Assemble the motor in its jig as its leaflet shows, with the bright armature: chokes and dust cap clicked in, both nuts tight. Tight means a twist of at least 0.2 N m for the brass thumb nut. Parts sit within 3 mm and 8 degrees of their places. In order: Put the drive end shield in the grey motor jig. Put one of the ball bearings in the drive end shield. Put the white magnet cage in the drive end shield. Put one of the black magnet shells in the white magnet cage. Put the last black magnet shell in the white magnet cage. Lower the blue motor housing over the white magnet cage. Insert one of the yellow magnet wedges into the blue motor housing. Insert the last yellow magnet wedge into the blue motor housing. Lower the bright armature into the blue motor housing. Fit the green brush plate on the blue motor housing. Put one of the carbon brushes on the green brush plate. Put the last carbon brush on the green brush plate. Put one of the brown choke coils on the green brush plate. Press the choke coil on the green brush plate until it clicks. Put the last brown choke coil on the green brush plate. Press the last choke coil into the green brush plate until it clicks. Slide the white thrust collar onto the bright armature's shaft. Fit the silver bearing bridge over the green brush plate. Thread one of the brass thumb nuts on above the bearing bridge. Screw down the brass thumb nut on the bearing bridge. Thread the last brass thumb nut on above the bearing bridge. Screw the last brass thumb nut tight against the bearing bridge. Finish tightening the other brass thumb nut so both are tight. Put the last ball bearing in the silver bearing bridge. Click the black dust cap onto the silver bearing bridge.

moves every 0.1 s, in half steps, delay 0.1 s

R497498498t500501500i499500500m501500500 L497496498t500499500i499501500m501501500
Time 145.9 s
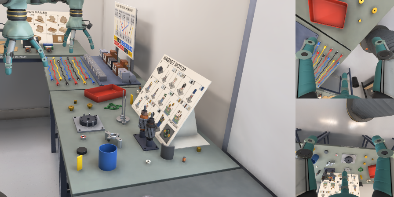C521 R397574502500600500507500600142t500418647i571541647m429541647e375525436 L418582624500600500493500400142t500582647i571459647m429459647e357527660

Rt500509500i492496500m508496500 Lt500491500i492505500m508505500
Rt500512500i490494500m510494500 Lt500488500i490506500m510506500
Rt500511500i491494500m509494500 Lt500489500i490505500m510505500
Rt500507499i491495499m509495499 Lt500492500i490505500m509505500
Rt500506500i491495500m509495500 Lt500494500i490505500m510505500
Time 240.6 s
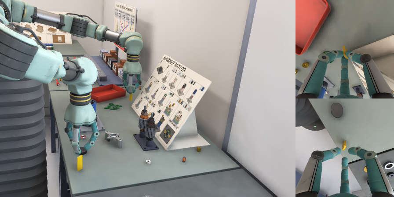C521 R457623456500600500583500444024t500480646i517510646m483510646e433537396 L488623600501600499592500538006t500510647i510494646m491495647e421555622

L439402423498566499500
L435396418497572500500
L434394417497572500500
L434394417497574500500
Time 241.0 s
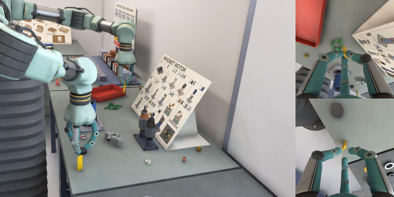C521 R457623456500600500583500444024t500480646i517510646m483510646e433537396 L479607587501600498600499501006t500510647i510494647m491495647e419546627

L434396417497574498500
L432400413497576498500
L426412407497582498500
L422428399497588498500
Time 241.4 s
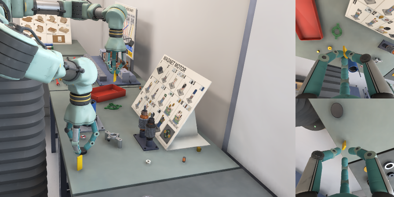C521 R457623456500600500583500444024t500480646i517510646m483510646e433537396 L469593575501600497594498465006t500510647i510494647m491495647e420538628

L418454391498594496500
L415480389498598496500e527490458
L417510393498594496500
L423536402498586496500
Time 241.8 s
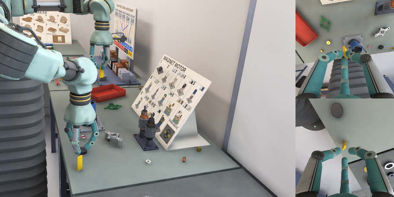C521 R457623456500600500583500444024t500480646i517510646m483510646e433537396 L457586557502600495563495422006t500510647i510494647m491495647e423530623

L441568427498566496500
L461588451498544499500
L478588475498522499500
L488568489
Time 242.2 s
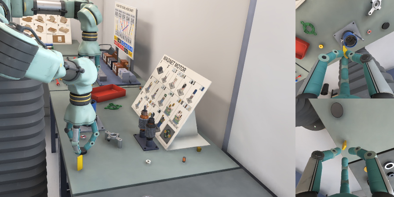C521 R457623456500600500583500444024t500480646i517510646m483510646e433537396 L448597545501600494531494405006t500510647i510494647m491495647e427536616

L494540498
L494518501
hold
L497500500500500500500
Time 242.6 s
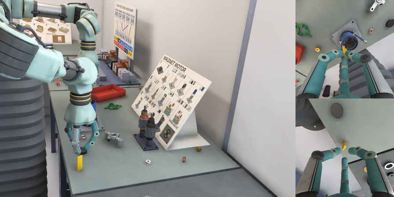C521 R457623456500600500583500444024t500480646i517510646m483510646e433537396 L447604544501600494529494405006t500510647i510494647m491495647e427542616

hold
hold
L497500493514510490500
L495502487530518482500
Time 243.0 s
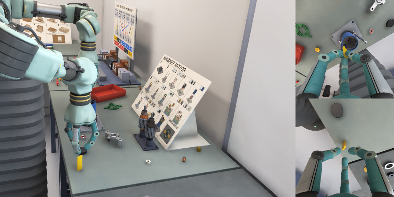C521 R457623456500600500583500444024t500480646i517510646m483510646e433537396 L447605544502600495528495404006t500510647i510494647m491495647e427542615

L488506479540518474500
L486508478541512473500
L486510485529506479500
L491510496516500487500
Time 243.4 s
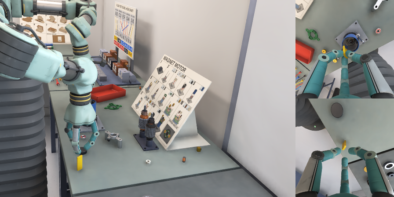C521 R457623456500600500583500444024t500480646i517510646m483510646e433537396 L446606541516597516521512403006t500510647i510494647m491495647e433534601

L494508501506492495500
L495504504501484498500
L494500501496476502500
L497498500491472506500
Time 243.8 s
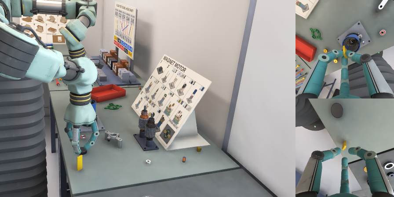C521 R457623457500600500583500444024t500480646i517510646m483510646e433537396 L445607542517597519528514405006t500510647i510494647m491495647e433535599

L501498508479480512500
L506500516470490518500
L510504524465504519500
L511508522465514519500e465550574
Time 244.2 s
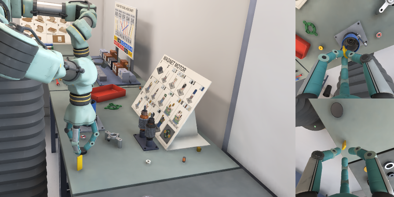C521 R457623456500600500583500444024t500480646i517510646m483510646e433537396 L446608542508599509535506406005t500510647i510494647m491494647e432538604

L508506516474514513500e473540552
Le486528524
hold
hold
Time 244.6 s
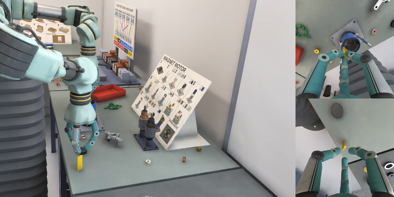C521 R457623457500600500583500444024t500480646i517510646m483510646e433537396 L447609544501600495529495404006t500510647i510494647m491495647e427545614

hold
hold
hold
L496498502
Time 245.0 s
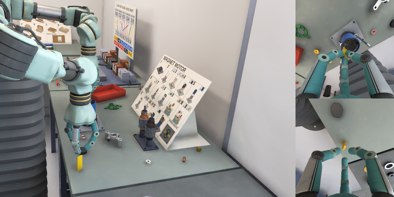C521 R457623456500600500583500444024t500480646i517510646m483510646e433537396 L447609544501600495529495404006t500510647i510494647m491495647e427546614

L496498502
hold
hold
L498500503
L498502503
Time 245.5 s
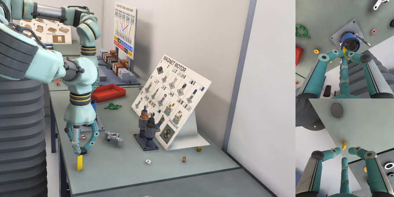C521 R457623456500600500583500444024t500480646i517510646m483510646e433537396 L447609544501600495529495404006t500510647i510494647m491495647e427546615

L498506503
L497508500
L497512500
L497514500
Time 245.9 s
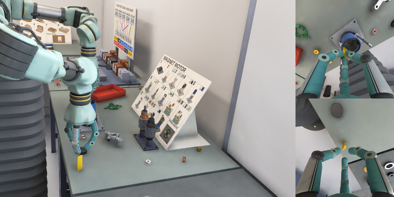C521 R457623456500600500583500444024t500480646i517510646m483510646e433537396 L447611544501600495529495404006t500510647i510494647m491495647e427547615

L497516500
L497516500
L497516500
L497512500
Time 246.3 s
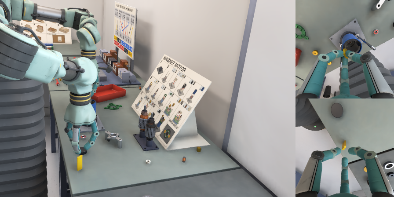C521 R457623456500600500583500444024t500480646i517510646m483510646e433537396 L447613544501600495529495404006t500510647i510494647m491495647e426548614

L496508502
hold
hold
L499498502
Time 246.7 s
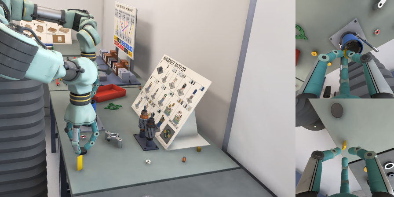C521 R457623456500600500583500444024t500480646i517510646m483510646e433537396 L447615544501600495529495404006t500510647i510494647m491495647e426549614

hold
hold
R497508500500504500500 Lt500497499i500502500m502502499
R497518500500506500500 Lt500499500i500501500m501500500
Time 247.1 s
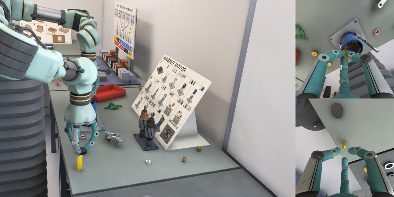C521 R457623456500600500583500444024t500480646i517510646m483510646e433537396 L447615544501600495529495404006t500511648i510494647m491495647e426549614

R497532500500506500500 Lt500502500i501499500m499499500
R498538503 Lt500503500i503499500m497499500
R496536502 Lt500504500i504498500m496498500
R497528500t500504500i497498500m503499500 L496494502t500506499i506497500m494496500
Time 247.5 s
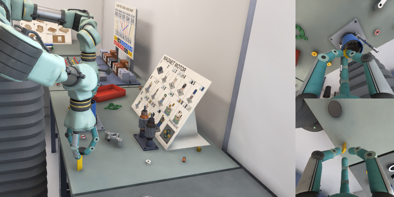C521 R457629456500600500581500442024t500480646i517510646m483510646e435538398 L447615544501600495529495404012t500514648i512493647m489494647e426549614

R497516500i496498500m504498500 L496482502t500504499i503498500m496497500
Rt500505500 L496462502
Rt500504500i496498500m504498500 L500434510500496500500
Rt500504500i496498500m504498500 L505412521502490501500t500503500i503498500m497499500
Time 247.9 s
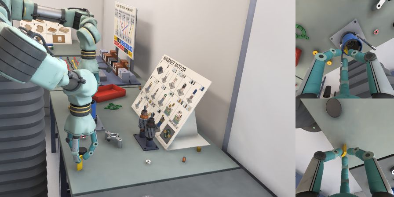C521 R457632456500600500581500441014t500486646i513508646m487508646e436539398 L447610545501600495529495404020t500518647i515491647m485491647e426546615

Rt500504500i496498500m504498500 L515414542502478501500t500511500i510494500m490494500
Rt500504500i496498500m504498500 L522432562503468502500t500519500i517490500m483490500
Rt500505500i496497500m504497500 L531458581500458503500t500524500i522488500m478488500
Rt500501499i498498499m502498499 L536480589500454503500t500518499m483490499
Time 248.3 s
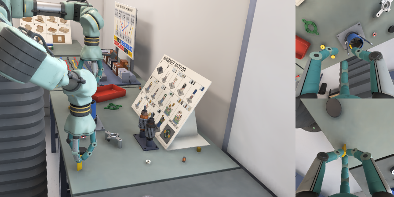C521 R457632456500600500581500442007t500489647i510506647m490507647e436539398 L450599551501600496540496409048t500533647i527484647m473484647e425539619

Rt500503498i496497497m503497497 L537498594502452501500i510494499
L537514594503452502500
Ri498498498m502498498 L537542594503452502500t500501500i502499500
Rm501498499 L536570591503454502500
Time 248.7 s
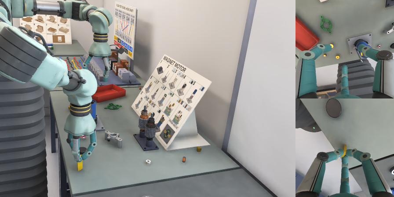C521 R457632456500600500581500442005t500489647i508506646m491506646e436539398 L457599566500600497563498423077t500546646i540477646m460476646e420538627

R497494500 L534594587503456502500
R499488502 L531610581503460500500e474580516
R499482502 L525618572503464500500
R497478500 L520620558503470500500
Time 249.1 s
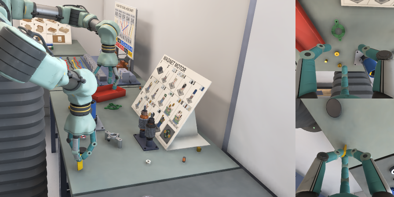C521 R457631456500600500581500442005t500489647i508506646m491506646e436539398 L464617581499600499582500442078t500547646i541477647m459476646e415550632

R497478500 L511600540503480500500
R497480500 L504574522
R497486500i499497499 L500542510501496498500
hold
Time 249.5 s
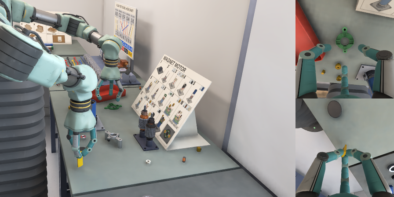C521 R457628456500600500581500442005t500489647i508506646m491506646e434538397 L465631587499600500586501450078t500547646i541477647m459476646e413559631

hold
L497498500
hold
Rt500504498m500498500
hold
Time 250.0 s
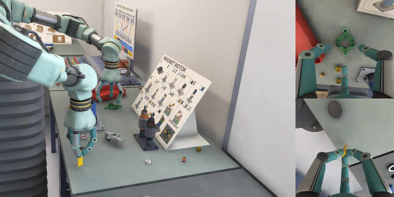C521 R457628456500600500581500442005t500489647i509505646m491506646e434538397 L466632587500600500587500450078t500547646i541477647m459476646e413559631

R497496500
L498496499
hold
hold
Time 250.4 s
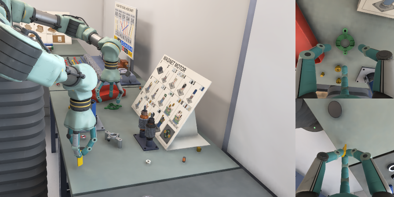C521 R457628456500600500581500442005t500489646i509505646m491506646e434538397 L466632587500600500587500450078t500547646i541477647m459476646e413559631

R502484514500504500500
R508466530500508500500
R515440555500514500500
R520420575502518501500
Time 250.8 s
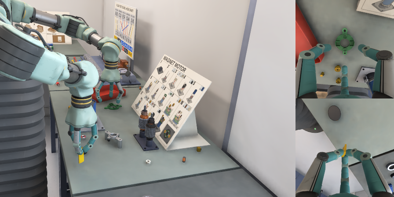C521 R458625459500600500580500439005t500489646i509505646m491506646e435538398 L466632586500600500587500450078t500547646i541477647m459476646e413559631

R520408593502520501500
R516404599502522501500
R512404601502522501500
R506404602502524501500
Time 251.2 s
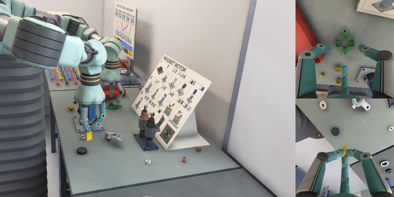C521 R462609475499600501571501430005t500489646i509505646m491506646e448532408 L466632587500600500587500450078t500547646i541477647m459476646e413559631

R502404604502524501500
R497404605502524501500
R491410611502524501500
R483420615502524501500
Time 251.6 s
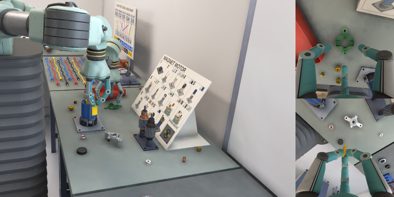C521 R463596490499600502562502422005t500489646i509505646m491506646e457527418 L466632586500600500587500450078t500547646i541477647m459476646e413559631

R472440620502526504500
R458458622502530504500
R447478621502532504500
R442494618503532502500
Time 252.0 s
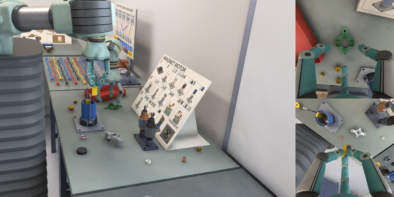C521 R459586509498600503549504413005t500489646i509505646m491506646e467521436 L466632586500600500587500450078t500547646i541477647m459476646e413559631

R451518612503530502500
R466542603503528502500
R482570578502520501500
R492590550502514501500
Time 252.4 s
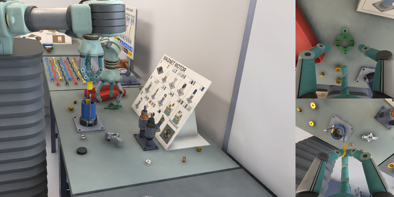C521 R452591529497600505533505406005t500489646i509505646m491506646e475526460 L466632587500600500587500450078t500547646i541477647m459476646e413559631

R496584524
R496566509
R497538500
hold
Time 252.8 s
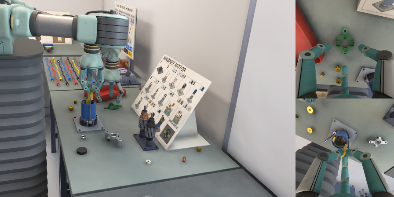C521 R451603532497600505530506405005t500489646i509505646m491506646e476534464 L466632587500600500587500450078t500547646i541477647m459476646e413559631

hold
hold
hold
hold
R500500507486510510500
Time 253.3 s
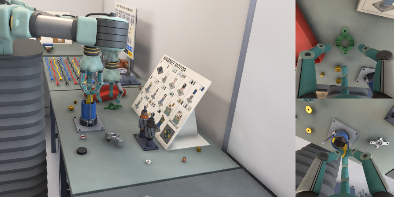C521 R451604532497600505530506405005t500489646i509505646m491506646e476535464 L466632587500600500587500450078t500547646i541477647m459476646e413559631

R502502514473516518500
R507504522461516524500
R508508523460510526500
R507510517472504519500
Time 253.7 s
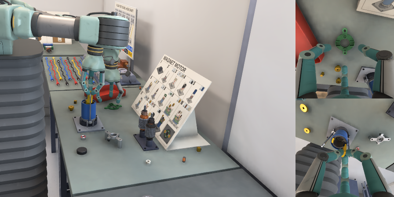C521 R452605534487599491523494403005t500489646i509505646m491506646e476535474 L466632587500600500587500450078t500547646i541477647m459476646e413559631

R504510508485500511500
R500506500495492504500
R500502497500484500500
R500500497504476498500
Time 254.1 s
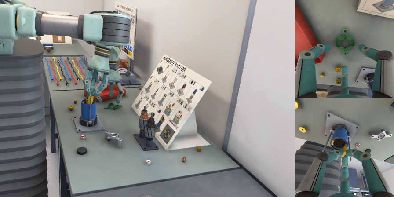C521 R453607535481596482525487404005t500489646i509505646m491506646e476535479 L466632587500600500587500450078t500547646i541477647m459476646e413559631

R500498497509472494500
R496500492521480488500i500498500m501497499
R492500484530490482500
R486504478535504481500
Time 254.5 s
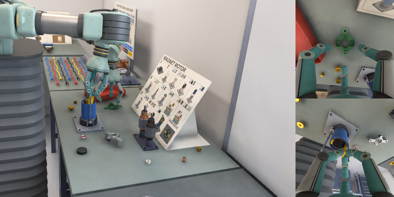C521 R453607535486598484536490407006t500489646i509506646m491506646e476534477 L466632587500600500587500450078t500547646i541477647m459476646e413559631

R484506477535514481500
R487506484526514487500
hold
hold
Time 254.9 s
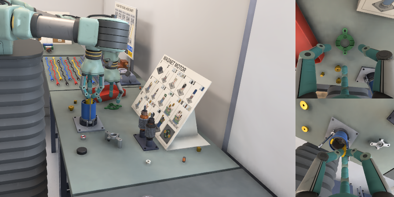C521 R452609532496600503532504405006t500489646i509506646m491506646e476537465 L466632586500600500587500450078t500547646i541477647m459476646e413559631

hold
hold
Ri499497499m500497499
hold
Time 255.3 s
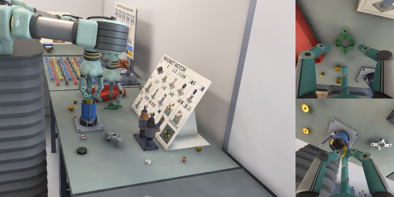C521 R452609532497600505530506405006t500489646i509506646m491506646e476538464 L466632587500600500587500450078t500547646i541477647m459476646e413559631

R496500499
R497502500
R497506500
R498510499
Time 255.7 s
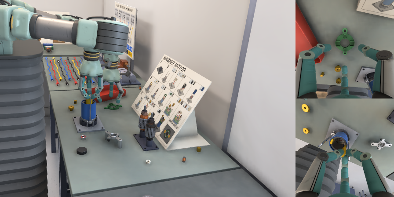C521 R451609532497600505531506405006t500489647i509505646m491505646e476538464 L466632586500600500587500450078t500547646i541477647m459476646e413559631

R498514499
R498516499
R497516500
R497516500
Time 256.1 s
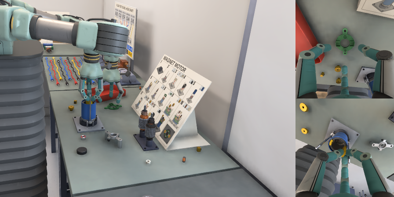C521 R452612532497600505530506405006t500489647i509505646m491505646e475540464 L466632587500600500587500450078t500547646i541477647m459476646e413559631

R497514500
R497510500
hold
R498500499
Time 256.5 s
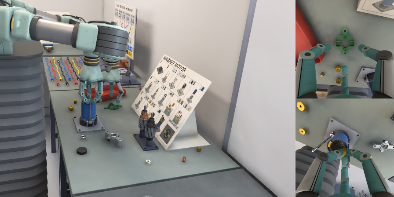C521 R451614532497600505531506405006t500489647i509505646m491505646e475541464 L466632587500600500587500450078t500547646i541477647m459476646e413559631

hold
hold
Rt500502499i500498499m500499500
Rt500499500i499500500m501500500
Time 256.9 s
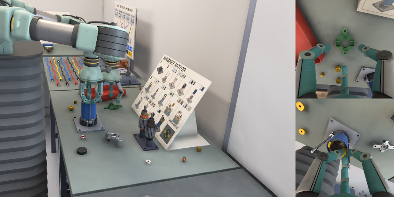C521 R451615532497600505531506405006t500489647i509505646m491505646e475542464 L466632587500600500587500450078t500547646i541477647m459476646e413559631

Rt500499500i501501500m499501500
Rt500497500i503502500m497501500
Rt500496500i504502500m496502500
Rt500496500i505502500m496502500
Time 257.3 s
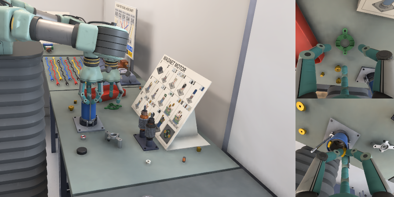C521 R451615532497600505531506405008t500487647i510506646m490506646e475542464 L466632587500600500587500450078t500547646i541477647m459476646e413559631

hold
Rm498501501
R497490500
R497476500
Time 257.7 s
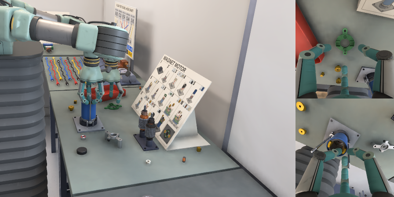C521 R452614532497600505531506405017t500483647i514508646m486508646e475542464 L466632587500600500587500450078t500547646i541477647m459476646e413559631

R503450500500502500500i501500500m499500500
R513420495
R534402490498508499500t500493500i507504501m493504500
R560398481497512500500
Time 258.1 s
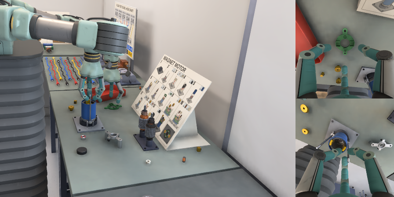C521 R452608532497600505530506405018t500483647i515508646m485508647e476537463 L466632587500600500587500450078t500547646i541477647m459476646e413559631

R589414474497518500500t500494500i505503500
R610440469496522499500
R625466465496526499500
R631484463497528498500
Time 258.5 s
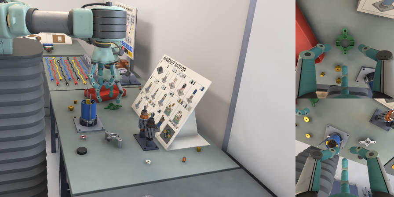C521 R465594528498600504522504402033t500476647i521512647m479512647e474527457 L466632587500600500587500450078t500547646i541477647m459476646e413559631

R634492462497528498500
R634496462495528497500
R627506465495526497500
R618520468495524497500
